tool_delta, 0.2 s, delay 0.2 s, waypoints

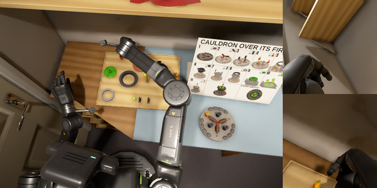R -139 852 590, -24 97 3, 14 0 99, 17, tips 15 24 124, 15 70 126, 6 43 74, -10 40 66, -22 39 60. L -389 774 406, -25 24 94, 9 97 -23, 22, tips 15 -21 124, 15 -72 125, 7 -43 74, -10 -40 66, -22 -39 60. Base. Camera 927, -4 93 37, 100 4 0

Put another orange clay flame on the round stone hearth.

R500501506500500500501t500499500i500500500m500500499r500500499l501500499 L500500500499500500501t500499500i500500500m500500500r500500499l501500499 B500500500
